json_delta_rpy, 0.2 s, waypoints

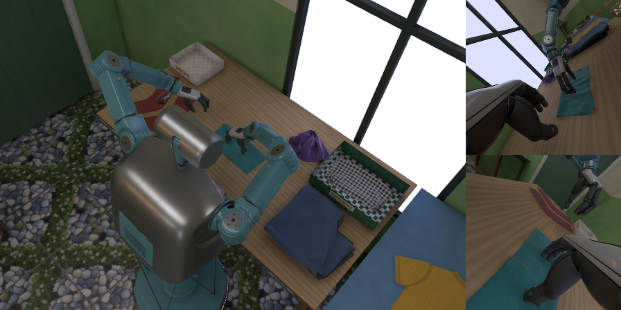R 501 125 25, 0 1 -100, 1 100 1, 76, tips 15 1 124, 21 92 126, 4 92 125. L 479 335 122, 20 -27 -94, -56 76 -34, 40, tips 15 -19 124, 21 -74 126, 4 -74 125. Base. Camera -347 -609 1538, 43 38 -82, 69 -72 3

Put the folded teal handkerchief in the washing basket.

{"right": {"position": {"x": 0.0, "y": 0.0, "z": -7.4}, "grip": 0.78, "thumb": {"thumb_x": 0.1, "thumb_y": 0.3, "thumb_z": 0.0}, "index": {"index_x": 0.0, "index_y": 0.2, "index_z": 0.0}, "middle": {"middle_x": 0.1, "middle_y": -0.4, "middle_z": 0.0}}, "left": {"position": {"x": 0.3, "y": -0.1, "z": -0.2}, "thumb": {"thumb_x": 0.2, "thumb_y": 0.3, "thumb_z": 0.0}, "index": {"index_x": 0.0, "index_y": -0.1, "index_z": 0.0}, "middle": {"middle_x": 0.1, "middle_y": 0.8, "middle_z": -0.1}}, "base": {"forward": 0.0, "left": -0.1, "turn_left": 0.0}}
